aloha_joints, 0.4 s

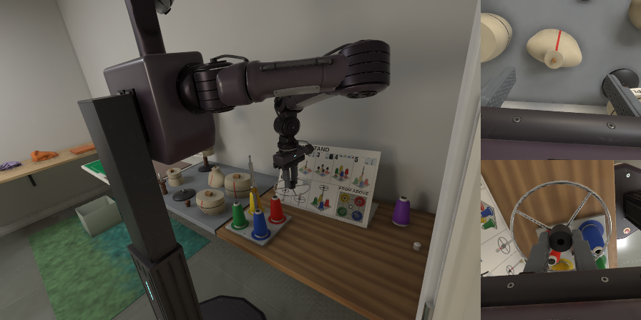R joints 91 66 -112 132 -74 -13 71, 319 -240 243, 0 0 -100, -99 13 0, 27. L joints 118 70 -131 98 -74 7 115, 446 422 292, 0 0 -100, 0 100 0, 110. Torso joints 870. Base. Camera -304 -656 645, 64 67 -37, 68 -72 -14
[2.055, 1.227, -2.292, 1.704, -1.291, 0.121, 2.008, 1.00, 1.594, 1.159, -1.948, 2.304, -1.294, -0.236, 1.241, 0.24, 0.870, 0.000, 0.000, 0.000]

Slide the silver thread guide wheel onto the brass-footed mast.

[2.056, 1.234, -2.289, 1.711, -1.294, 0.116, 2.008, 1.00, 1.982, 0.858, -2.039, 2.297, -1.283, 0.099, 1.520, 0.15, 0.870, 0.000, 0.000, 0.000]
